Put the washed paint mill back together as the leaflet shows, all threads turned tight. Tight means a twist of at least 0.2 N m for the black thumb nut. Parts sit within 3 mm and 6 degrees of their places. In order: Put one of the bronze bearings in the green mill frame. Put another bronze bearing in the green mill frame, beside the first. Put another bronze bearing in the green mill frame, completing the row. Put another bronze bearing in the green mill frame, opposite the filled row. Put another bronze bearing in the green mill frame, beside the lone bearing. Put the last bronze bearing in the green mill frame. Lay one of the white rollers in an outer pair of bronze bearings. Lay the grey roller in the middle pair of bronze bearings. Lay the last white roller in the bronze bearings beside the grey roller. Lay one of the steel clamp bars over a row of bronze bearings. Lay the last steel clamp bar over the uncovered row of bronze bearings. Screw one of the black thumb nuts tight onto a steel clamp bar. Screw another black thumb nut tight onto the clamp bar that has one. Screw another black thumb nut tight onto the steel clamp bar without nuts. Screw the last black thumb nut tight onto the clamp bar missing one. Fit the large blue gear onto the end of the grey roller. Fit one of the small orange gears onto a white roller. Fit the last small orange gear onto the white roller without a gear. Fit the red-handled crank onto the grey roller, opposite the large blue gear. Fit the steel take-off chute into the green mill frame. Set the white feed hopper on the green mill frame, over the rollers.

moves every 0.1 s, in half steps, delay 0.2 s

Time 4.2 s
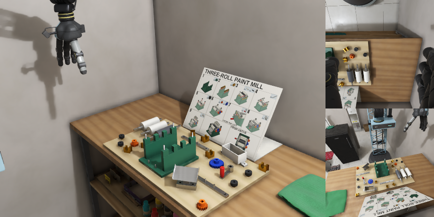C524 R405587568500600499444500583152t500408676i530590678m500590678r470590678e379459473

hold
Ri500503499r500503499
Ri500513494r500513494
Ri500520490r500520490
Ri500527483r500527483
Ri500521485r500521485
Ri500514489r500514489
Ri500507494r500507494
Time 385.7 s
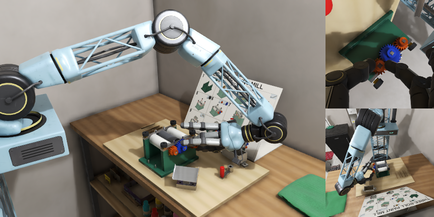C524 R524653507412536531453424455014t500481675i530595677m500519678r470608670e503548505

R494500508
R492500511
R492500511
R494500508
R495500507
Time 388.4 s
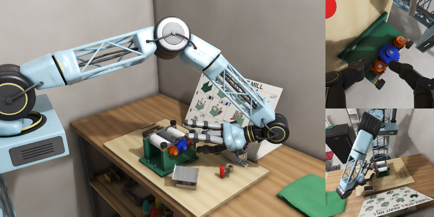C524 R527653505409535520459420455033t500471676i530623658m500528678r470616664e503554508

R528500498512422469500r500506495
R527500497518420471500r500504496
R524500497523420475500
R523500499526420477500r500502498
R523500499528420481500r500503497
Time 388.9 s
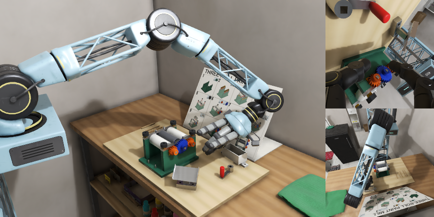C524 R535655503422557473479436426033t500471676i530624657m500528678r470623658e495547522

R521502498529422486500
R522502496530422492500r500504496
R523504495534422497500
R522504493533422501500
R524506490531422507500
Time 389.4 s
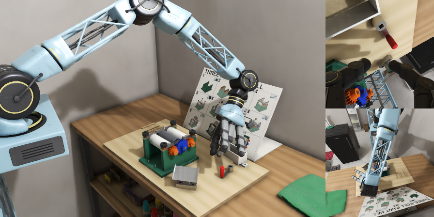C524 R542656501461577450531460414033t500471676i530624657m500528678r470621660e482527531

R527508492531422512500e503446443
R527510492527430514500e513462440
R522512493520444514500e516480450
R515514496512460511500
R514514498507474507500
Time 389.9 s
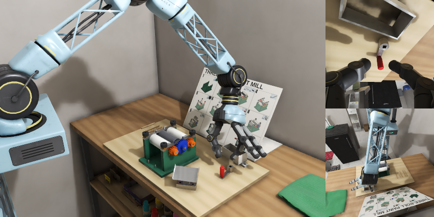C524 R549659499487589456585487449033t500471676i530624657m500528678r470621660e480512519

R510512497505486503500
R504510498
R501508498
hold
hold
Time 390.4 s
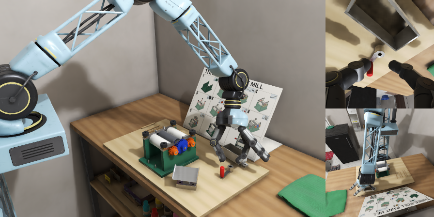C524 R553662498490591460595496469033t500471676i530624657m500528678r470621660e483512514

hold
R500510497
R500522497502502501500
R500528497
R498526499
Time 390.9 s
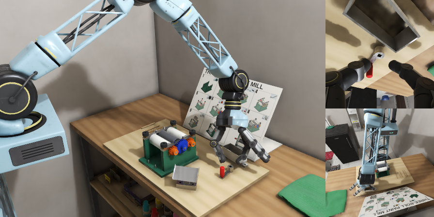C524 R553664498490591460595496469033t500471676i530624657m500528678r470621660e485514514

R499518502
R499512502
hold
hold
hold
